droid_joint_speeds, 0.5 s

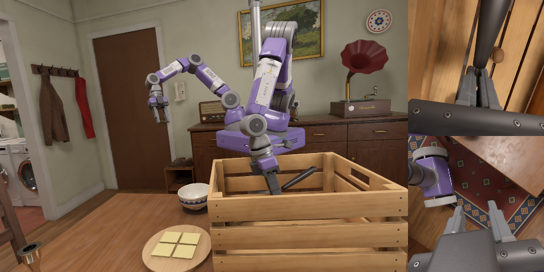R joints 36 21 31 99 -10 64 -92, 440 -234 333, 0 37 -93, 100 0 0, 40. L joints 22 35 -7 117 -59 35 -7, 338 392 112, -15 22 -96, 54 83 11, 8. Torso joints 264. Camera 826 800 418, -51 -84 -17, -84 53 -9

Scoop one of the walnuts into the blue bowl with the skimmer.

[0.00, 0.00, 0.00, 0.00, 0.00, 0.00, 0.00, 0.57, 0.34, -0.14, 0.06, 0.12, 0.03, -0.45, -0.23, 1.00, 0.000]
